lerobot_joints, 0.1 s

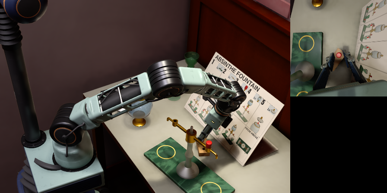R joints 32 52 35 85 -12 61 -119, 543 -11 48, -17 30 -94, 87 50 0, 35. Torso joints 282. Base. Camera -152 -1002 1222, 32 71 -63, 91 -41 0
{"j1.pos": 32.0, "j2.pos": 51.9, "j3.pos": 34.7, "j4.pos": 85.3, "j5.pos": -11.8, "j6.pos": 61.2, "j7.pos": -119.2, "grip.pos": 25, "t1.pos": 281.6, "forward.pos": 0.0, "left.pos": 0.0, "turn_left.pos": 0.0}

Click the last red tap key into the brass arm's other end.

{"j1.pos": 32.0, "j2.pos": 51.9, "j3.pos": 34.7, "j4.pos": 85.3, "j5.pos": -11.8, "j6.pos": 61.2, "j7.pos": -119.2, "grip.pos": 0, "t1.pos": 281.6, "forward.pos": 0.0, "left.pos": 0.0, "turn_left.pos": 0.0}
